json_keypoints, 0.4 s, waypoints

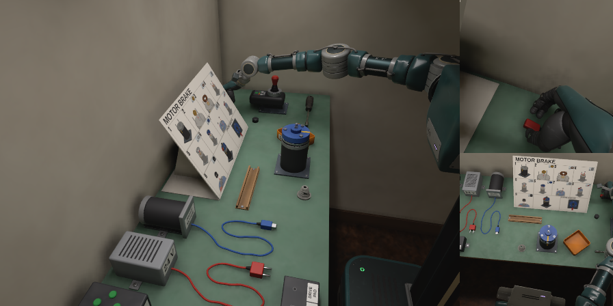R 788 -342 22, 3 18 -98, 98 -21 -1, 26, tips 15 26 124, 23 68 126, 6 67 125, -10 40 66, -21 39 60. Base. Camera 422 813 682, 24 -77 -59, -96 -26 -4
{"arm": {"points": [784.1, -363.6, 140.3, 765.3, -337.4, 22.5, 810.1, -347.2, 22.1], "thumb": [15.1, 26.4, 124.3], "index": [23.5, 67.6, 125.9], "middle": [6.0, 66.8, 125.2], "ring": [-9.6, 40.5, 65.7], "little": [-21.3, 39.0, 59.6]}, "base": [0.0, 0.0, 0.000]}

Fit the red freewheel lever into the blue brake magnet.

{"arm": {"points": [783.7, -364.6, 133.5, 770.1, -339.6, 15.6, 804.7, -347.2, 15.3], "thumb": [15.1, 31.3, 124.3], "index": [23.5, 60.6, 124.9], "middle": [6.0, 61.8, 125.2], "ring": [-9.7, 40.4, 65.4], "little": [-21.1, 39.2, 59.5]}, "base": [-0.2, -0.1, 0.000]}
